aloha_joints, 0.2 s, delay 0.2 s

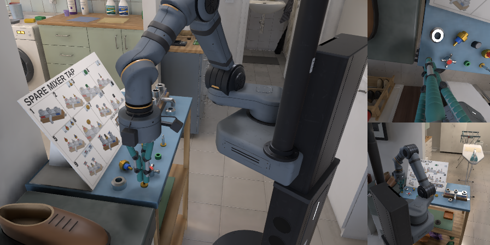R joints -25 -66 26 104 -15 57 -11, 191 427 54, 0 0 -100, 100 -5 0, 4. Torso joints 736. Base. Camera -286 796 563, 58 -64 -50, -73 -68 2
[-0.442, -1.159, 0.460, 1.822, -0.268, 0.998, -0.188, 0.03, 0.736, 0.000, 0.000, 0.000]

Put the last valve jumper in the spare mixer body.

[-0.273, -1.162, 0.291, 1.968, -0.278, 1.031, -0.365, 0.00, 0.736, 0.000, 0.000, 0.000]
